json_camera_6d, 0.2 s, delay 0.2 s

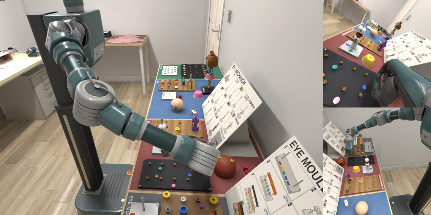R 119 208 729, 2 75 66, 21 -65 73, 3, tips 18 33 107, 19 57 109, 7 44 67, -10 41 59, -21 41 54. Base. Camera 615, -4 -85 -52
{"arm": {"position": [0.119, 0.208, 0.729], "rotation": [-0.978, -0.123, 0.169, 0.208, -0.650, 0.731], "gripper": 0.003, "thumb": [0.018, 0.033, 0.107], "index": [0.019, 0.057, 0.109], "middle": [0.007, 0.044, 0.067], "ring": [-0.010, 0.041, 0.059], "little": [-0.021, 0.041, 0.054]}, "base": [0.000, 0.000, 0.000]}

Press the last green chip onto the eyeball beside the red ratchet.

{"arm": {"position": [0.095, 0.161, 0.738], "rotation": [-0.899, -0.392, 0.194, 0.428, -0.694, 0.579], "gripper": 0.000, "thumb": [0.018, 0.037, 0.105], "index": [0.019, 0.054, 0.107], "middle": [0.007, 0.044, 0.067], "ring": [-0.010, 0.041, 0.060], "little": [-0.021, 0.040, 0.054]}, "base": [0.000, 0.000, 0.000]}
